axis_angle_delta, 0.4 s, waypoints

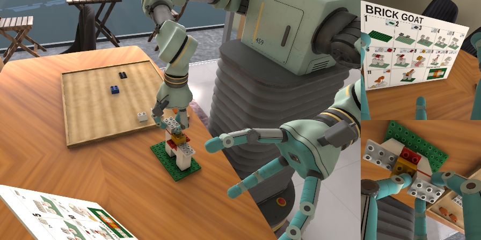R 473 55 875, 1 -4 -100, 11 -99 4, 36, tips 0 -24 146, 23 12 146, -26 13 146. L 539 399 1049, 92 -2 -39, 30 -57 76, 142, tips 0 82 147, 71 -41 147, -71 -41 147. Base. Camera 718 524 1345, -38 -66 -65, -88 47 4

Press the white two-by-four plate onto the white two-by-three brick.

right position: 0.0 0.0 0.0; gripper: 4.4; thumb: 0.0 -0.6 0.0; index: 0.4 0.2 0.0; middle: -0.1 0.2 0.0
left position: 0.0 0.0 0.0
base: 0.0 0.0 0.0
